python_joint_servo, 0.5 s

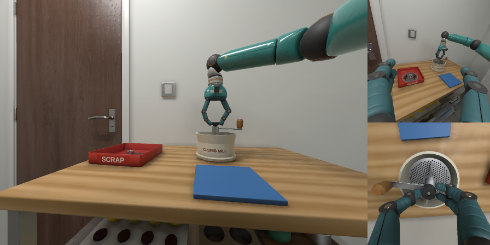R joints 120 78 -83 75 -76 97 147, 577 -367 145, 0 0 -100, 54 84 0, 28, tips 0 -23 145, 12 22 146, -12 23 147. L joints 46 58 29 131 -76 61 -90, 440 179 318, 48 -87 -7, -87 -49 8, 126, tips 0 75 145, 12 -74 147, -12 -74 147. Torso joints 394. Base. Head -25 0. Camera 178 -38 142, 91 -42 0, -42 -91 0
right.servo_j([2.099, 1.364, -1.444, 1.317, -1.325, 1.689, 2.571])
right.gripper.move(0.028)
right.move_thumb(0.000, -0.023, 0.145)
right.move_index(0.012, 0.022, 0.146)
right.move_middle(-0.012, 0.023, 0.147)
left.servo_j([0.798, 1.012, 0.500, 2.289, -1.333, 1.067, -1.567])
left.gripper.move(0.126)
left.move_thumb(0.000, 0.075, 0.145)
left.move_index(0.012, -0.074, 0.147)
left.move_middle(-0.012, -0.074, 0.147)
torso.move(0.394)
base.move(0.000, 0.000, 0.000)
head.move(-0.436, 0.001)

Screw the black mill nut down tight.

right.servo_j([2.071, 1.356, -1.393, 1.308, -1.351, 1.711, 1.521])
right.gripper.move(0.032)
right.move_thumb(0.000, -0.024, 0.145)
right.move_index(0.012, 0.024, 0.146)
right.move_middle(-0.012, 0.024, 0.147)
left.servo_j([0.801, 1.014, 0.501, 2.288, -1.333, 1.066, -1.564])
head.move(-0.436, 0.000)
